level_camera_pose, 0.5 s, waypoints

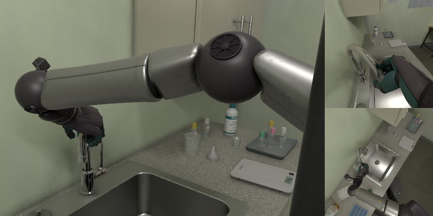R -200 288 723, -33 78 54, 85 0 53, 21, tips 15 30 124, 21 66 125, 4 68 125, -12 67 121, -27 64 109. Camera 1477, 1 28 96, 100 -4 0
R450572431467578554585500553021t500500500i500500500m500500500r500500500l500500500

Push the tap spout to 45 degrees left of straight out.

R449572431467577555585500552029t500494500i500503501m501503500r499503500l500506500
